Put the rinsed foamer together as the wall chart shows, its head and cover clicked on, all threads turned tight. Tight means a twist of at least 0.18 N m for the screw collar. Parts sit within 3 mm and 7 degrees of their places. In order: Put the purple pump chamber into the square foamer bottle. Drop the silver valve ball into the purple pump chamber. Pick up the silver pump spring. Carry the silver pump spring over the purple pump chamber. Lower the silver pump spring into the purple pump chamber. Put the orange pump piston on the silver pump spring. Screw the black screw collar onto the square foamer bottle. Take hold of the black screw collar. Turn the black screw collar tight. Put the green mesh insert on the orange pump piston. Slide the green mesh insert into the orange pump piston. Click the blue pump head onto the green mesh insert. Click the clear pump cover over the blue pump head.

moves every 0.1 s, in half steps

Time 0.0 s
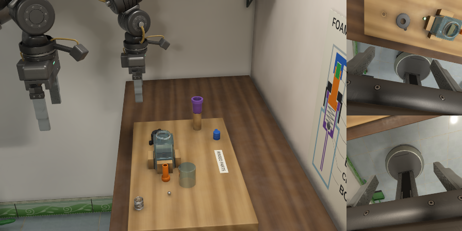C528 R431602442500600500506500400110e410499389 L469631530500600500506500400110e425545569

hold
B504500494
B512500479
L503500497 B523499461
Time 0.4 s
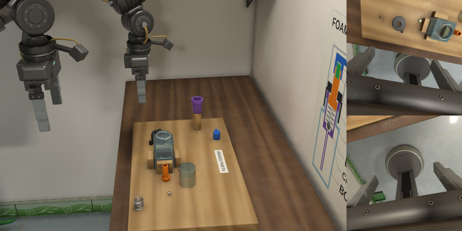C528 R432602440500600500504500400110e410499387 L472631528500600500504500400110e430545567

B530499449
R510504493 B531499449
B525499459
B514500476
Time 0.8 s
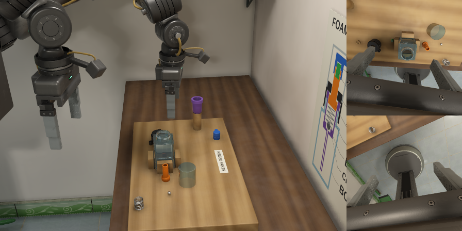C528 R443603426499600500490500401110e412499377 L495632506499600500490500401110e457545552

hold
R488494508 L490496507
L495498506
hold
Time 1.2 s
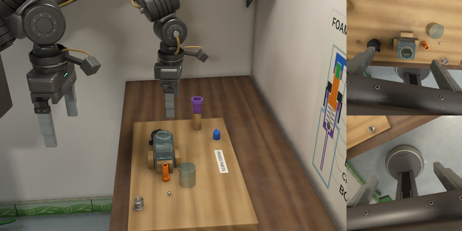C528 R441601426500600500489500401110e412499376 L495631505500600500489500401110e459545551

hold
hold
L496498501
hold
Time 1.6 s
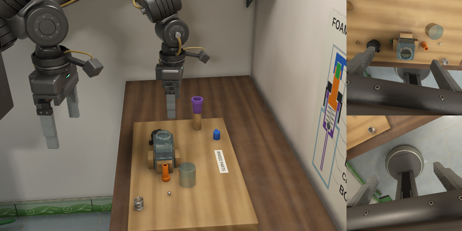C528 R442602425500600500489500401110e412499376 L495631505500600500489500401110e459545551

hold
hold
R501500496500502500500 L502500501500502500500
R494500481500510500500 L508496521500508500500
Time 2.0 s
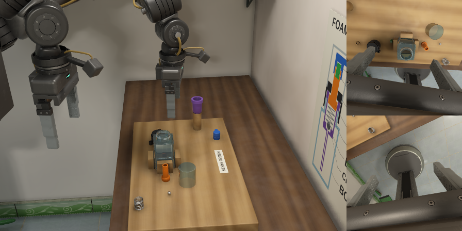C528 R442602425500600500488500401110e412499376 L495631505500600500488500401110e458545551

R487500462500518500500e498506457 L516492547500518500500
R481500443500528500500e494514431 L528496575500532500500
R477500430500536500500e487514420 L538506595500544500460
R477500423500540500500e485520413 L544516606500550500460
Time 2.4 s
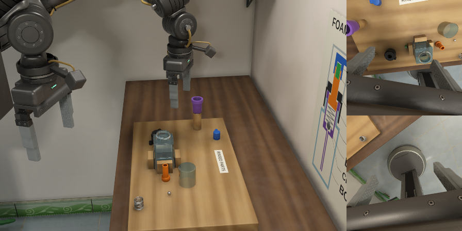C528 R439602415500600500471500404110e410501365 L500631518500600500469500405110e456545557

R478500425500538500500e482520418 L544520608500552500460
R482500439500532500500 L542524609502552499460
R486500454498526501500 L541530605502552499468
R493500475498516501500 L541540603502554499500
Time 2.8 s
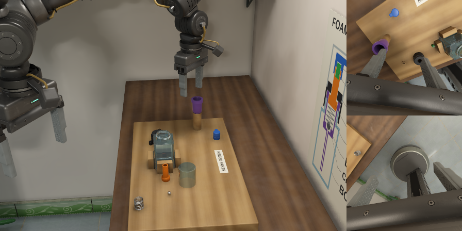C528 R435602402500600500449500414110e406504351 L510637542499600500434500424062e455548562

L538548593499552498500e510546512
R500500500 L528550567499540498500e510552512
L514546540500528500500
L506528515502516499500
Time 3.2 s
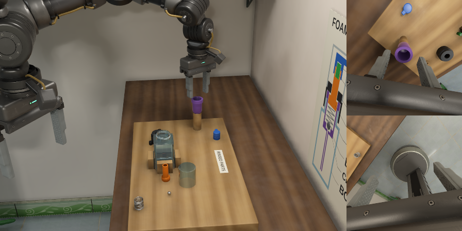C528 R435602402500600500448500415110e406504351 L515646554499600499418499443054e456557563

hold
hold
hold
hold
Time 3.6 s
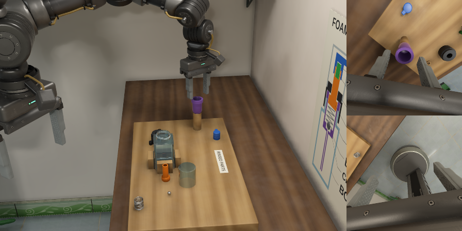C528 R435602401500600500448500415110e406504351 L515646554500600500417500445054e457557563

hold
hold
L496510501
L496522501
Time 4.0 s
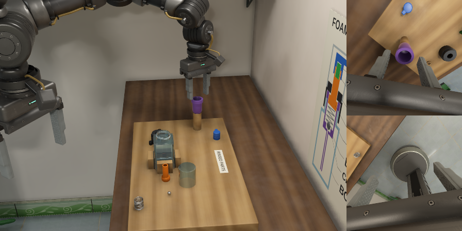C528 R435602401500600500448500415110e406504351 L515647554500600500417500444054e457558563

L496528501e499526511
L498524501e499526511
L499514502
hold
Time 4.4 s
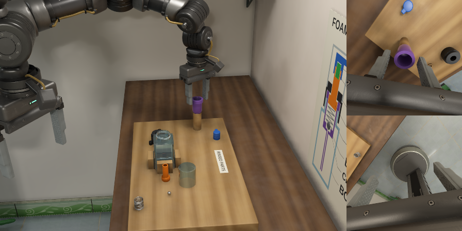C528 R435602402500600500448500415110e406504351 L515652555500600500417500444054e457562565

hold
L499500498500500500479
L500500500
hold
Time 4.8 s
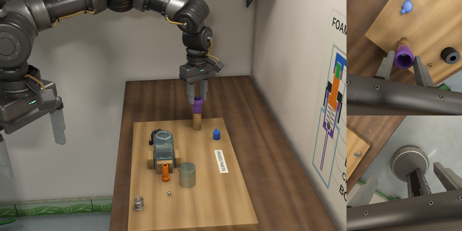C528 R435602401500600500448500415110e406504351 L514652554500600500417500444038e457562565

hold
hold
hold
L500474500
L500444500
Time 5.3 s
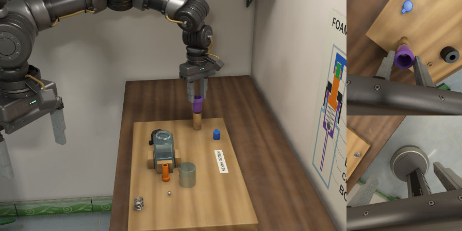C528 R435602401500600500448500415110e406504351 L515649555500600500417500444038e457561565

L499410498
L497392497
L491384482500502500500
L481390462500504500500e479420485
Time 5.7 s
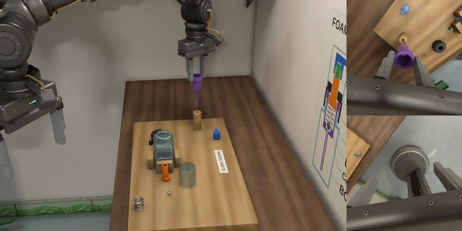C528 R435602401500600500448500415110e406504351 L514628552500600500417500445038e454551564

L469408438500508500500e477420484
L457424419500512500500e474424483
L450446406501514502500e478444483
L447458399500514500500e483448478
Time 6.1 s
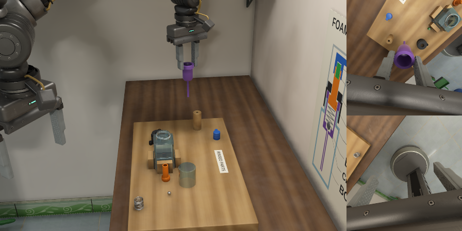C528 R435602401500600500448500415110e406504351 L505614536500600501412501452038e449536561

L448474394498514501500e488456474
L445488391498516501500e496468472
L446508393499516502500e509488472
L447526397499514502500e518504470
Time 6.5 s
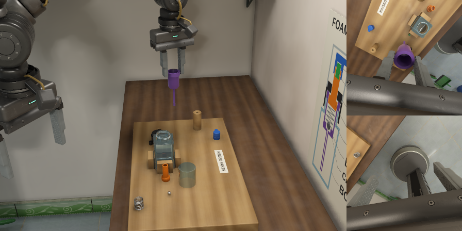C528 R435602401500600500448500415110e406504351 L494613516500600501408501461038e448529556

L455554409498512501500e527522471
L463578425498512501500
L478592454
L489592478498504501500
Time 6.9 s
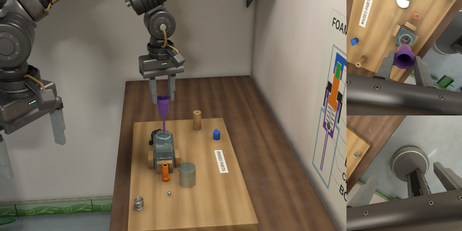C528 R435602401500600500448500415110e406504351 L488628503500600500406500467038e454536551

L496580495
L498562499
L500534500
hold
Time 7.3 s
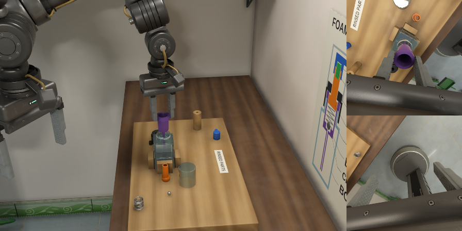C528 R435602401500600500448500415110e406504351 L488638502500600500405500467038e458544551

hold
hold
hold
L498504501
L498508501
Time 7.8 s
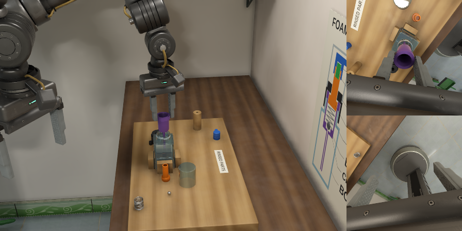C528 R435602401500600500448500415110e406504351 L488638502500600500405500467038e458544551

L496510501
L496510501
L498516501
L500524500
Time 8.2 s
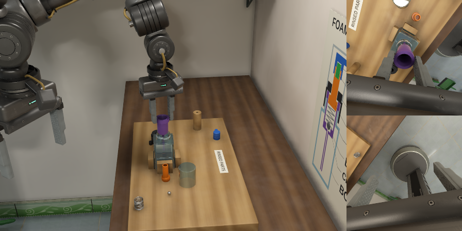C528 R435602401500600500448500415110e406504351 L487640503500600500405500467038e459546551

L500532500
L500536500
L499538498
L500534500
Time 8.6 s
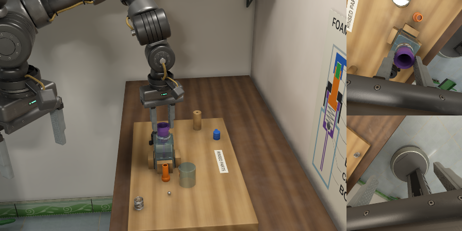C528 R435602401500600500448500415110e406504351 L487647503500600500405500467038e460550551

L500522500
L500508500
hold
hold
hold
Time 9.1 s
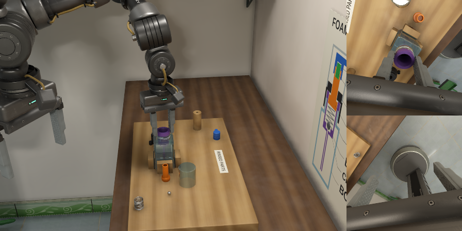C528 R435602401500600500448500415110e406504351 L487650503500600500405500467038e461552550

L500500500500502500514
hold
hold
hold
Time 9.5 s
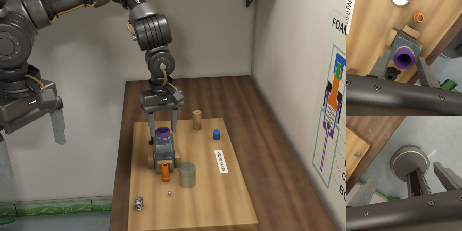C528 R435602401500600500448500415110e406504351 L487650503500600500405500468052e461552550

L501498496
L501492477
L505488453
L508500421
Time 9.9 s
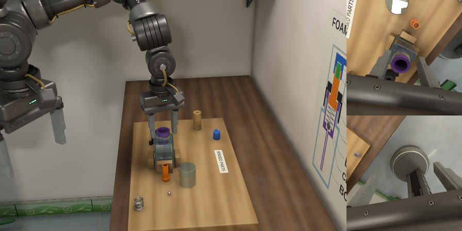C528 R435602402500600500448500415110e406504351 L488649497500600500405500468052e462552547

L511518397502500499472
L513540388e529528393
L513556394e525540393
L510574412e519554409
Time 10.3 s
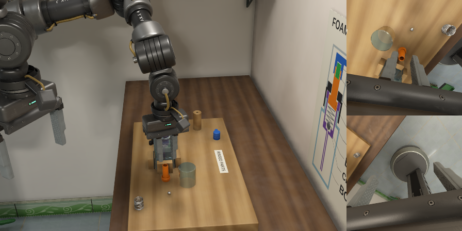C528 R435602401500600500448500415110e406504351 L490658475500600501405500468024e468557527

L506584429e515566423
L504578457e509558452
L504562478
L502534493
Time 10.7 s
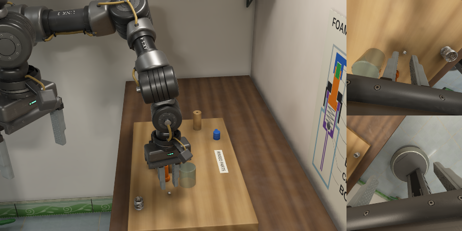C528 R435602401500600500448500415110e406504351 L491672468500600501405500468024e470569515

L500512500
hold
hold
hold
L500510500
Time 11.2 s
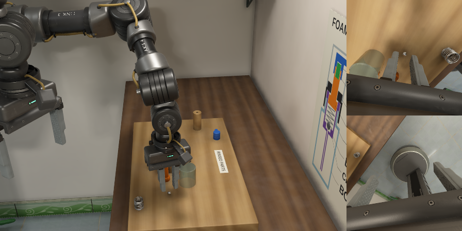C528 R435602401500600500448500415110e406504351 L491672468500600500405500468024e470570515

L499520498
L499526498
L500522500
L500512500
